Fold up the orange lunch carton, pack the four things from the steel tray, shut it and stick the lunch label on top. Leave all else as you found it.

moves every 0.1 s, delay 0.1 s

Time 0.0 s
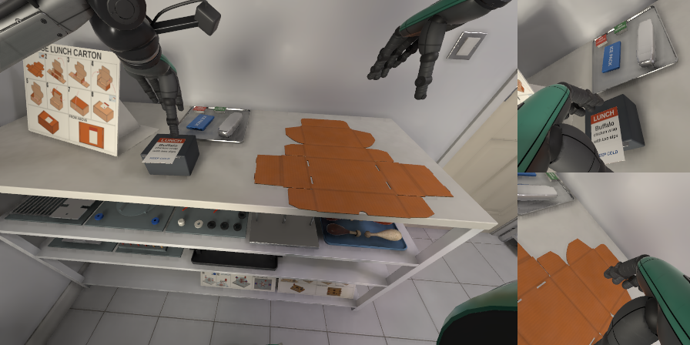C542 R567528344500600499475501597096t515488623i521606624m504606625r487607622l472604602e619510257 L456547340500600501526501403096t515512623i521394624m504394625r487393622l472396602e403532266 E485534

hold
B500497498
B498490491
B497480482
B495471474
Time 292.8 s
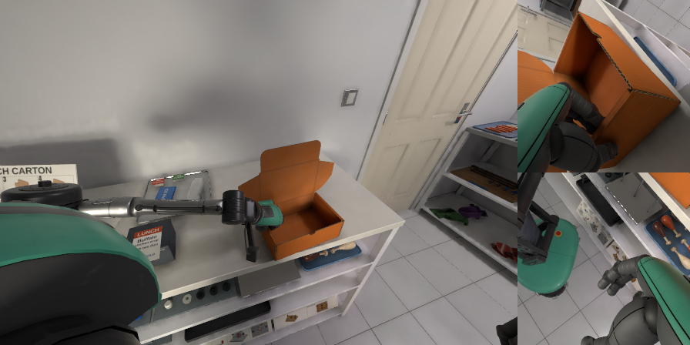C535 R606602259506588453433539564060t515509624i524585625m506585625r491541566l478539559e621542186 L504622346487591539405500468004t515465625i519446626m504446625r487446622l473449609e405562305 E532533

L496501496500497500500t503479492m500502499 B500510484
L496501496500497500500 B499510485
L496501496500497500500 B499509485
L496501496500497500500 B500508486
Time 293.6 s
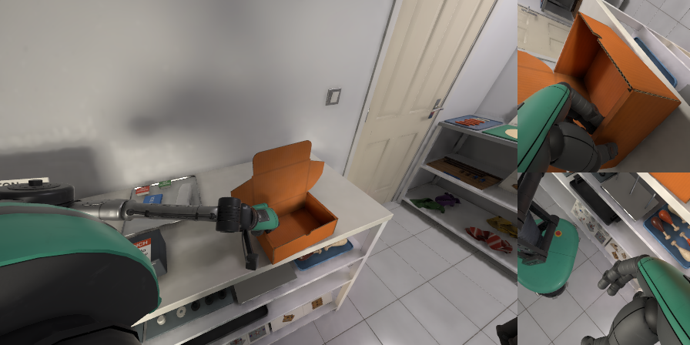C535 R606602258506588453433539564060t515509624i524585625m506585625r491541566l478539559e621542185 L500622342484591537409501459005t515465625i519446626m504445625r487446622l473449609e403560304 E532533

L498501498500498501500 B500506490
L498501497 B500505492
L498501498499499500500 B500505493
L498501498499498500500 B500504493
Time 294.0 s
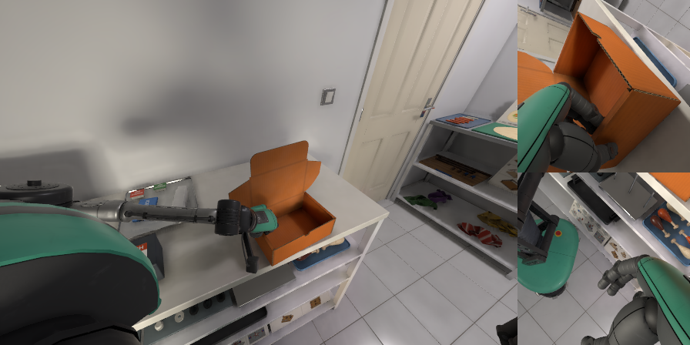C535 R606602259506588453433539564060t515509624i524585625m506585625r491541566l478539559e621542186 L499622341483591537410500457004t515465624i519446626m504445625r487446622l473449609e402560304 E532533

B500504494
L499501499 B500503495
L499501499 B500502496
L499501500500499500500 B500501497
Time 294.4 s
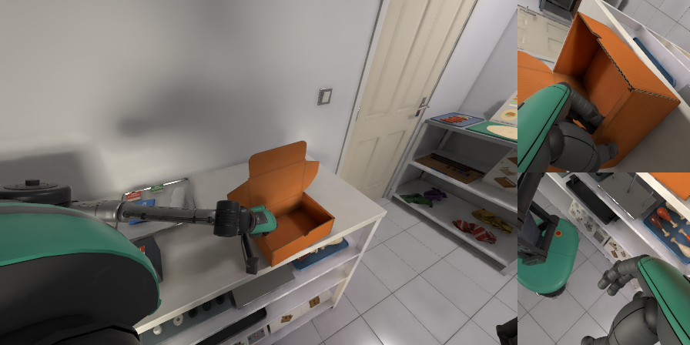C535 R606602259506588453433539564060t515509624i524585625m506585625r491541566l478539559e621542185 L498622340482591536410500455004t515465624i519446626m504445625r487446622l473449609e402560303 E532533

L500501500 B500501498
hold
hold
L497500506500504500500
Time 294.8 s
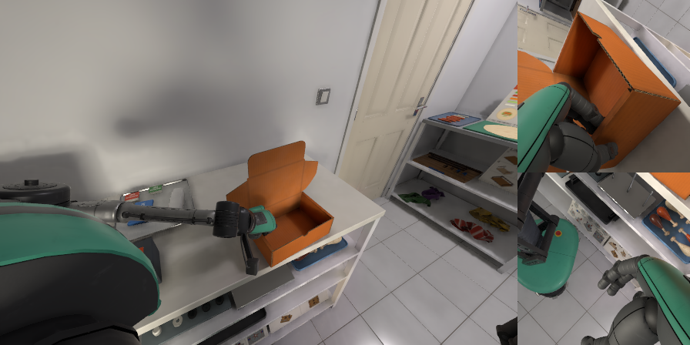C535 R606602259506588453433539564060t515509624i524585625m506585625r491541566l478539559e621542186 L498622340482591536411500455004t515465624i519446626m504445625r487446622l473449609e402560303 E532533

L494500513500508500500
L491501519500511500500
L490501521500513500500
L490501524500515500500
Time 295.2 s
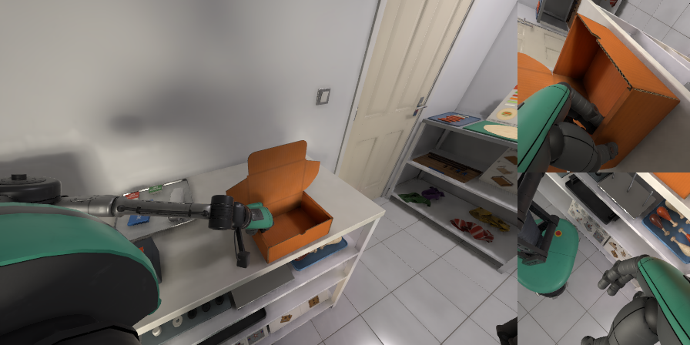C535 R606602259506588453433539564060t515509624i524585625m506585625r491541566l478539559e620542186 L495622345486591538406500466004t515465624i519446626m504445625r487446622l473449609e399554302 E532533

L490501526500516500500
L491501526500516499500t503480492r500500501
L491501527500516499500
L493501526500515500500r501504499
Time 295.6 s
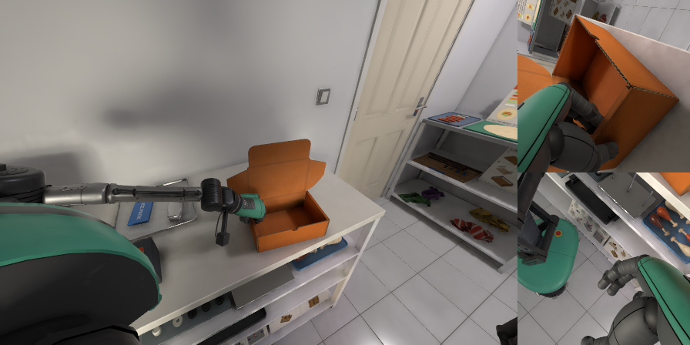C535 R606602259506588453433539564060t515509624i524585625m506585625r491541566l478539559e621542186 L492622355494591540401500486004t516465624i519446626m504445625r487446622l473449609e398550302 E532533

L495501524500514500500
L496500521500513499500
L497500517500510499500t502485495i500513495m500501500r500502499
L499500509500506500500t500495499i500504499r500501500
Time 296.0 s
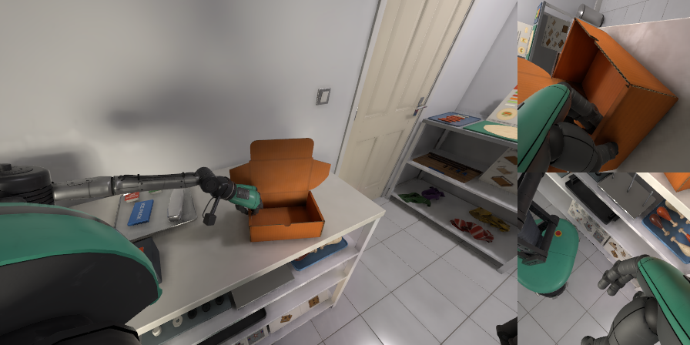C535 R606602259506588453433539564060t515509624i524585625m506585625r491541566l478539559e621542185 L490622364503591540400500506004t516465624i519446626m504446625r488448622l473449609e399552303 E532533

L500500503t500501500i500499500m500499500r500499500l500499500
Lt500501500i500499500m500498500r500498500l500498500
Lt500501500i500498500m500497500r500497500l500497500
Lt500502500i500498500m500497500r500497500l500497500
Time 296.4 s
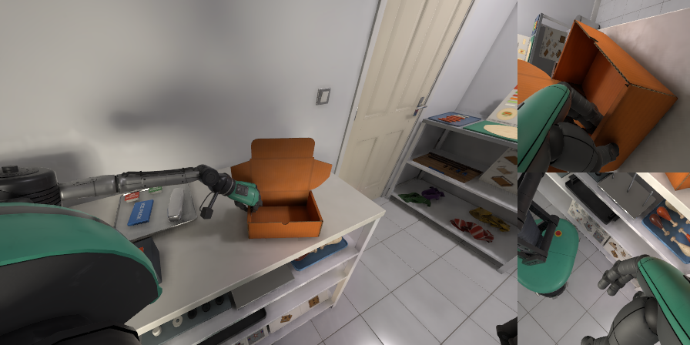C535 R606602258506588453433539564060t515509624i524585625m506585625r491541566l478539559e621542185 L489622367505591540401500512008t516467625i519444626m504445626r488447622l473449609e400553304 E532533

Lt500505499i500493499m500493499r500493500l499494500
Lt500510500i500488499m500489500r500487500l499486501
Lt499512500i501486499m500487500r500489499l500481501
Lt499507500r500491499
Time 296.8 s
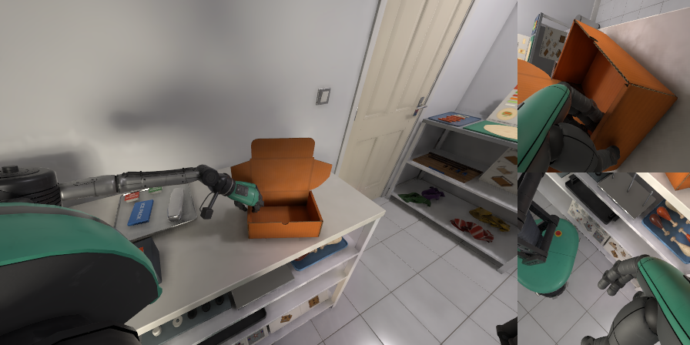C535 R606602258506588452433539564060t515509624i524585625m506585625r491541566l478539559e621542185 L489622367505591540401500511020t516472624i519437625m504437625r488439622l472441609e401553304 E532533

Lm500495500r500493500l501491500
Li501499500
hold
hold
